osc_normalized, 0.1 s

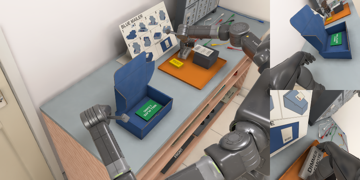R 606 -495 30, -7 -1 -100, 21 -98 0, 96, tips 15 -14 122, 21 107 123, 3 106 125, -13 106 121, -28 102 104. L 514 317 143, 4 -6 -100, -60 80 -7, 85, tips 15 4 125, 21 -97 126, 4 -97 125, -13 -97 122, -27 -96 107. Base. Camera 28 738 952, 45 -56 -69, -78 -63 0

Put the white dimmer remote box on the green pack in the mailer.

[-0.003, 0.000, 0.115, 0.000, 0.000, 0.000, -0.89, 0.000, 0.000, 0.000, 0.000, 0.000, 0.000, 0.000, 0.000, 0.000, 0.000, 0.000, 0.000, 0.000, 0.000, 0.000, 0.000, 0.000, 0.000, 0.000, 0.000, 0.000, -0.78, 0.000, 0.000, 0.000, 0.000, 0.000, 0.000, 0.000, 0.000, 0.000, 0.000, 0.000, 0.000, 0.000, 0.000, 0.000, 0.000, 0.000, 0.000]
